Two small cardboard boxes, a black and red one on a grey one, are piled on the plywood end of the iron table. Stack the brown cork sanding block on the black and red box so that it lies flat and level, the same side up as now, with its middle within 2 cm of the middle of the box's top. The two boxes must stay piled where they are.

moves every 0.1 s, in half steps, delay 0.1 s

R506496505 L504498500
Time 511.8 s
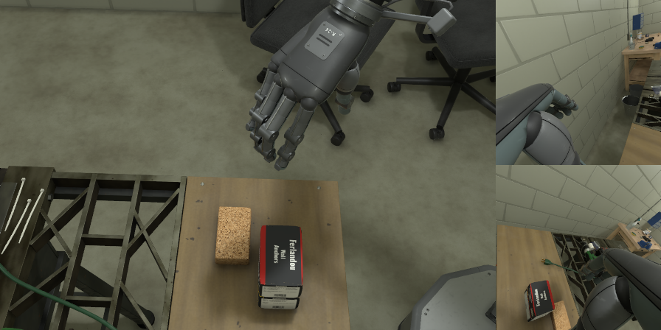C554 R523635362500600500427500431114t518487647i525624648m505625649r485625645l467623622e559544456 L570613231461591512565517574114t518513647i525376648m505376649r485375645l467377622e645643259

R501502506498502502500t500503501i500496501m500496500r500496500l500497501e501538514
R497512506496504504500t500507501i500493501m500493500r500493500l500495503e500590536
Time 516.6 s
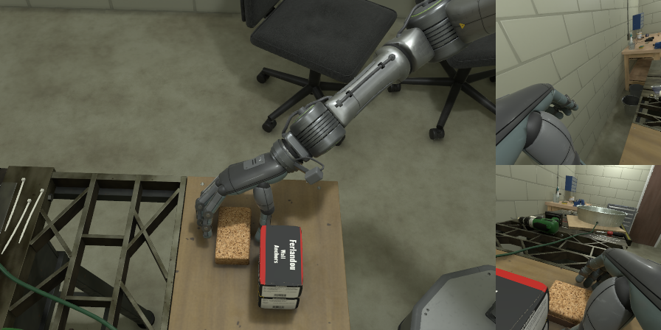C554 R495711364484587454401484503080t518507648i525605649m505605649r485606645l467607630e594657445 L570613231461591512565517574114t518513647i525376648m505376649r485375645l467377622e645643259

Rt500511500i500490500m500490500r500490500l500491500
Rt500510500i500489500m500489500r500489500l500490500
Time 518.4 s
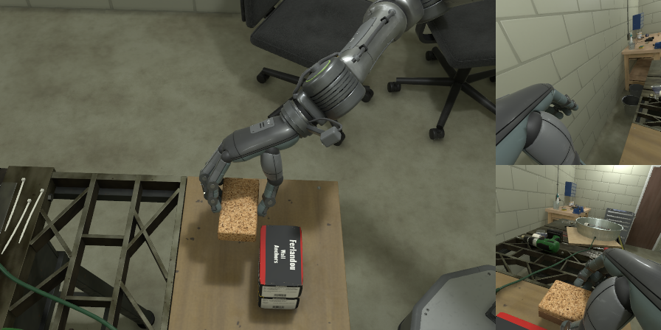C554 R499681360484587454401484504058t519517648i525593649m504592649r485591644l467591630e583641456 L570613231461591512565517574114t518513647i525376648m505376649r485375645l467377622e645643259

R582492418
R572520427
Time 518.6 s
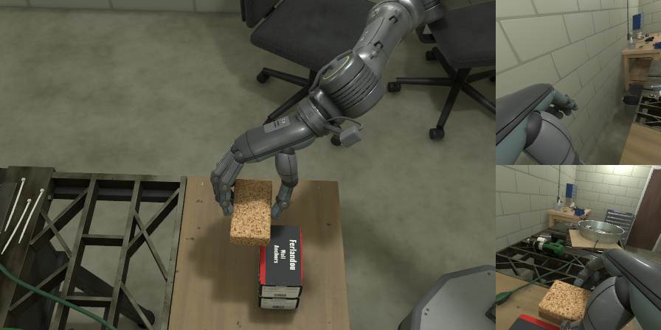C554 R505676354484587454401484504058t519517648i525593649m504592649r485591644l467591630e583645453 L570613231461591512565517574114t518513647i525376648m505376649r485375645l467377622e645643259

R556536445t499517497r500499500l501499500
R540538462
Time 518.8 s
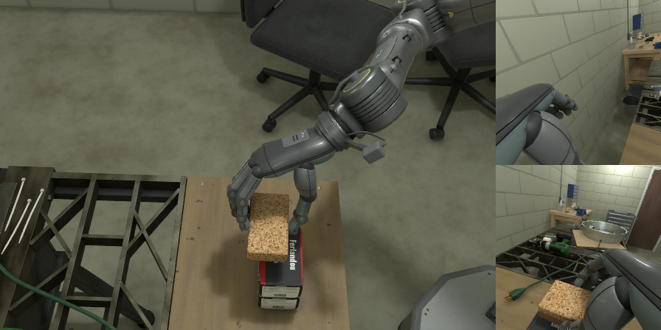C554 R511677347484587454401484504058t519517648i525593649m504592649r485591644l467591630e587654445 L570613231461591512565517574114t518513647i525376648m505376649r485375645l467377622e645643259

R524526478
hold
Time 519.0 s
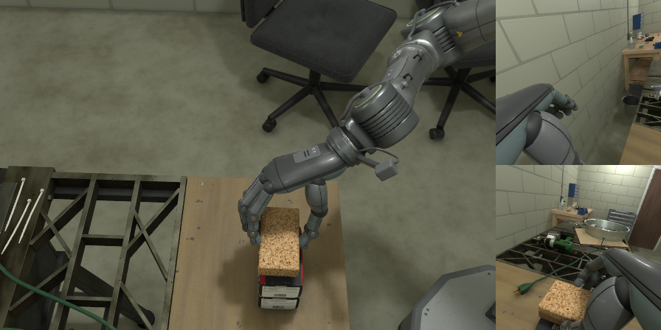C554 R515680344484587454401484504058t518517648i525593649m504592649r485591645l467591630e593660440 L570613231461591512565517574114t518513647i525376648m505376649r485375645l467377622e645643259

hold
hold
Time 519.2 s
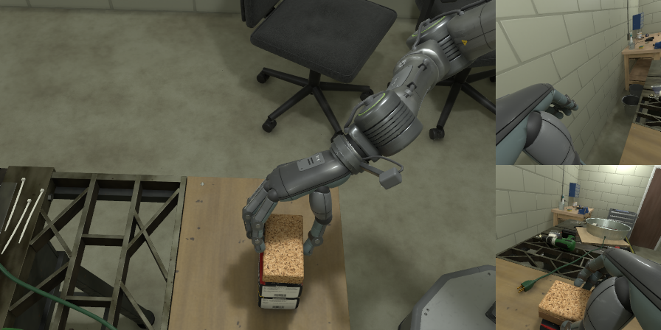C554 R516682342484587454401484504058t518517648i525593649m504592649r485591645l467591630e595663438 L570613231461591512565517574114t518513647i525376648m505376649r485375645l467377622e645643259

R504498500
hold
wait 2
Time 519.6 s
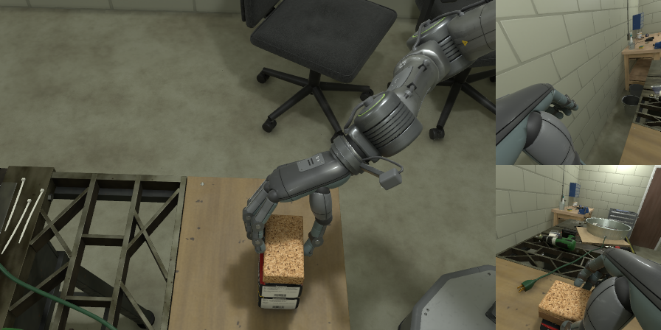C554 R516682342484587454401484503058t518517648i525593649m504592649r485591645l467591630e595663438 L570613231461591512565517574114t518513647i525376648m505376649r485375645l467377622e645643259

R502502500
R502506500
R502510500
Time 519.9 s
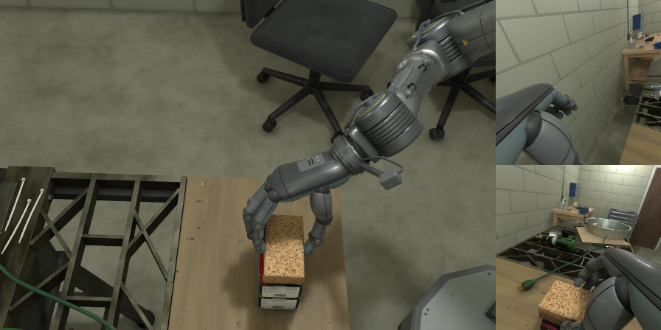C554 R516682342484587454401484503058t518517648i525593649m504592649r485591645l467591630e595663438 L570613231461591512565517574114t518513647i525376648m505376649r485375645l467377622e645643259

R504512500
R504510500
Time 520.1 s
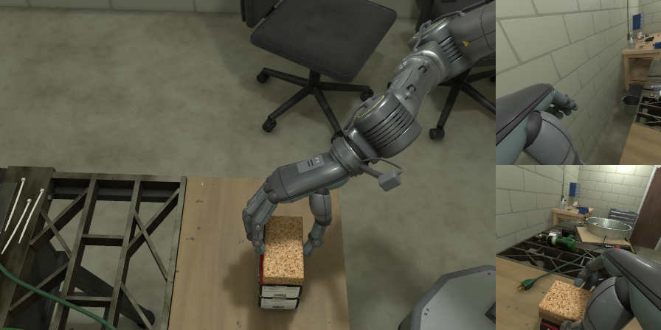C554 R516683342484587454401484503058t518517648i525593649m504592649r485591645l467591630e596663438 L570613231461591512565517574114t518513647i525376648m505376649r485375645l467377622e645643259

R504508500
R502506500
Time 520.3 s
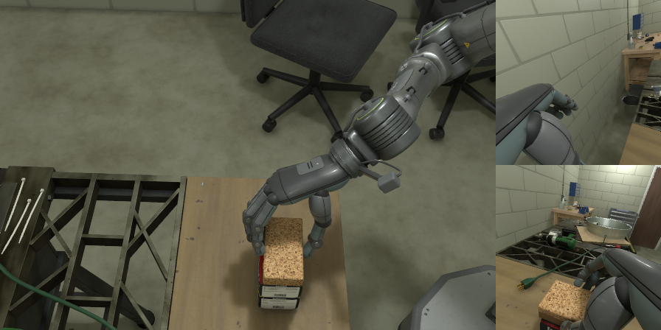C554 R516685342484587454401484503058t518517648i525593649m504592649r485591645l467591630e596664437 L570613231461591512565517574114t518513647i525376648m505376649r485375645l467377622e645643259

hold
hold
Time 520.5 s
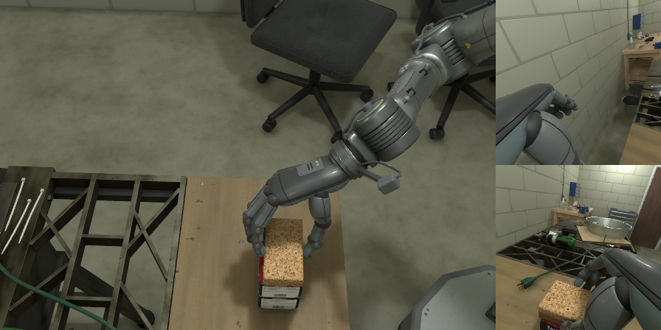C554 R516685342484587454401484503058t518517648i525593649m504592649r485591645l467591630e597664437 L570613231461591512565517574114t518513647i525376648m505376649r485375645l467377622e645643259

R504500500t499517498r501498500l499499500
hold
R502498500
hold
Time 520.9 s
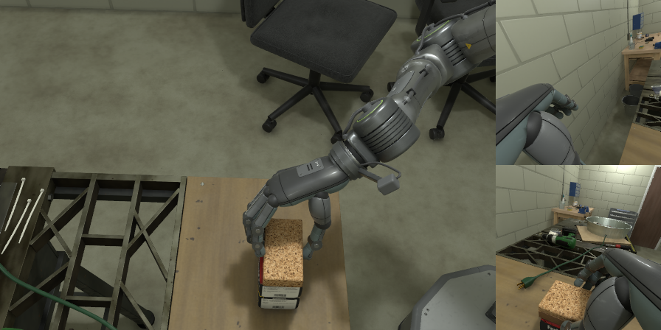C554 R516686342484587454401484503058t518517648i525593649m504592649r486591645l467591630e597664437 L570613231461591512565517574114t518513647i525376648m505376649r485375645l467377622e645643259

hold
hold
hold
